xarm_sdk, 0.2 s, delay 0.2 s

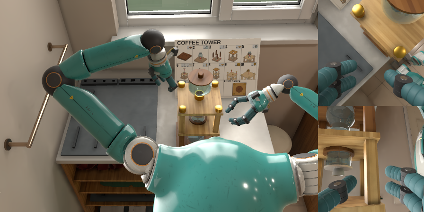R 347 -64 1044, -25 81 -53, -96 -30 -1, 36, tips 0 -27 145, 12 26 147, -12 26 147. L 332 190 1205, 24 -12 -96, -67 -74 -8, 35, tips 0 26 145, 12 -26 146, -12 -26 146. Base. Camera -471 95 1971, 67 10 -74, 11 -99 -4
right.set_servo_cartesian([346.9, -64.0, 1044.1, -179.4, 57.8, -72.3])
right.set_gripper_position(242)
right.move_thumb(0.0, -27.1, 145.3)
right.move_index(11.5, 25.9, 146.7)
right.move_middle(-11.5, 25.9, 146.6)
left.set_servo_cartesian([331.8, 190.4, 1205.1, -175.2, -15.0, -43.4])
left.set_gripper_position(233)
left.move_thumb(0.0, 25.7, 144.9)
left.move_index(11.5, -25.6, 146.2)
left.move_middle(-11.5, -26.4, 146.0)
base.move(0.0, 0.0, 0.0)

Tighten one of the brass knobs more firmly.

right.set_servo_cartesian([346.7, -64.1, 1044.5, -179.4, 57.8, -72.2])
right.set_gripper_position(246)
right.move_thumb(0.0, -27.4, 145.4)
right.move_index(11.5, 26.6, 146.9)
right.move_middle(-11.5, 26.5, 146.9)
left.set_servo_cartesian([313.5, 160.5, 1198.1, -173.1, -13.8, -61.6])
left.set_gripper_position(221)
left.move_thumb(0.0, 26.1, 145.2)
left.move_index(11.5, -25.1, 146.6)
left.move_middle(-11.5, -25.0, 145.9)
base.move(0.0, 0.1, 0.0)
